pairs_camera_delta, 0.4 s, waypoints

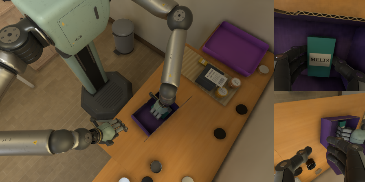R -86 192 776, 48 10 87, 57 -79 -23, 34, tips 0 -26 145, 23 25 147, 0 25 146, -23 25 147. L 138 114 961, -1 37 93, 73 -64 26, 52, tips 0 37 145, 23 -33 147, 0 -33 147, -23 -33 147. Base. Camera 957, 0 -36 -93

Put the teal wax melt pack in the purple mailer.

R: position x=+0 y=+0 z=+0 grip=+1 thumb thumb_x=+0 thumb_y=+0 thumb_z=+0 index index_x=+0 index_y=+0 index_z=+0 middle middle_x=+0 middle_y=+0 middle_z=+0 ring ring_x=+0 ring_y=+0 ring_z=+0 | L: position x=+0 y=+0 z=+0 rotation rx=+0.1 ry=+0.1 rz=+0.0 grip=+13 thumb thumb_x=+0 thumb_y=+6 thumb_z=+0 index index_x=+0 index_y=-9 index_z=+0 middle middle_x=+0 middle_y=-9 middle_z=+0 ring ring_x=+0 ring_y=-6 ring_z=+0 | base forward=+0 left=+0 turn_left=+0.0
